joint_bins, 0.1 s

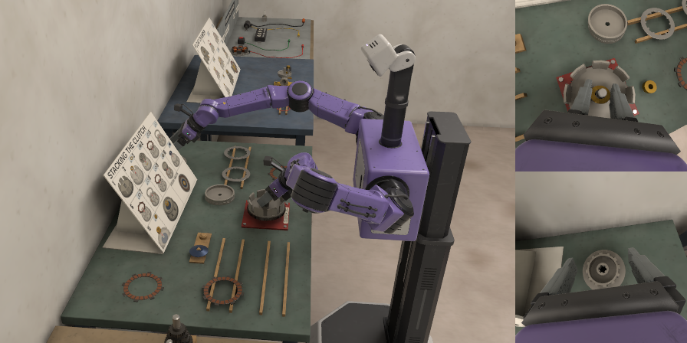R joints 106 30 55 51 94 41 9, 802 -304 71, 71 4 -71, 6 -100 0, 94. L joints 126 33 63 135 50 63 65, 422 8 64, 54 -31 -78, -51 -86 -1, 34. Torso joints 615. Base. Camera 332 1481 1065, 7 -85 -52, -100 -8 1

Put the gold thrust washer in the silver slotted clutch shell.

128 128 128 129 128 128 129 255 128 128 128 128 128 128 128 130 128 128 128 128
